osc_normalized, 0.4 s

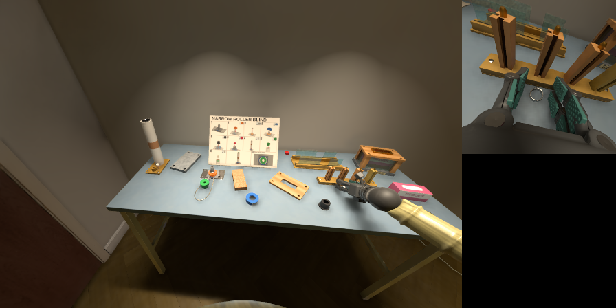R 585 -705 31, 80 -28 -53, -33 -95 0, 50. Head -11 34. Camera 137 -18 607, 81 -16 -56, -19 -98 0

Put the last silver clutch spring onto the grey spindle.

[0.000, 0.000, 0.000, 0.000, 0.000, 0.000, 0.69, 0.000, 0.000]
